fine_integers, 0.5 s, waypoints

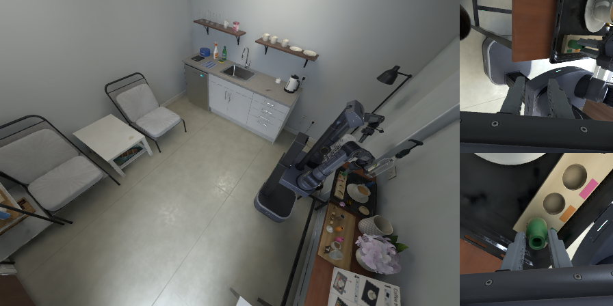R 335 125 1073, 0 0 -100, -76 -65 0, 29. L 321 418 1215, 0 -57 -82, 0 -82 57, 31. Base. Camera -259 -1094 2167, -27 55 -79, 83 54 9
33531,12486,107263,-28492,13231,18,2921,32090,41800,121512,25314,23,-47,3058,0,0,0

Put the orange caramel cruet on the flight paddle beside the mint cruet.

33605,10030,111083,-28538,13112,29,2920,32071,41788,121536,25322,22,-43,3058,6,9,-3
